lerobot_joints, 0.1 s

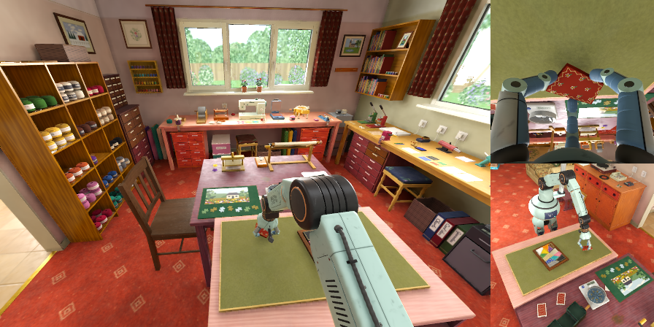R joints -4 51 83 -1 24 -53, 649 46 72, 29 2 -96, 51 85 17, 56, tips 0 -34 146, 33 19 147, -30 18 146. Torso joints 317. Base. Head -6 30. Camera 59 201 794, 86 -9 -50, -10 -99 0
{"j1.pos": -4.0, "j2.pos": 50.8, "j3.pos": 83.4, "j4.pos": -0.7, "j5.pos": 24.3, "j6.pos": -53.5, "grip.pos": 39, "thumb_x.pos": 0.0, "thumb_y.pos": -34.1, "thumb_z.pos": 146.5, "index_x.pos": 33.0, "index_y.pos": 19.1, "index_z.pos": 146.5, "middle_x.pos": -30.4, "middle_y.pos": 18.0, "middle_z.pos": 146.5, "t1.pos": 316.8, "forward.pos": 0.0, "left.pos": 0.0, "turn_left.pos": 0.0, "pan.pos": -5.9, "tilt.pos": 29.8}

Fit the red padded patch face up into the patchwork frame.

{"j1.pos": -2.5, "j2.pos": 49.0, "j3.pos": 87.4, "j4.pos": -0.7, "j5.pos": 20.8, "j6.pos": -45.5, "grip.pos": 29, "thumb_x.pos": 0.0, "thumb_y.pos": -30.3, "thumb_z.pos": 145.3, "index_x.pos": 29.1, "index_y.pos": 16.9, "index_z.pos": 145.9, "middle_x.pos": -25.3, "middle_y.pos": 15.1, "middle_z.pos": 145.0, "t1.pos": 316.8, "forward.pos": 0.0, "left.pos": -0.2, "turn_left.pos": 0.0, "pan.pos": -5.9, "tilt.pos": 29.8}
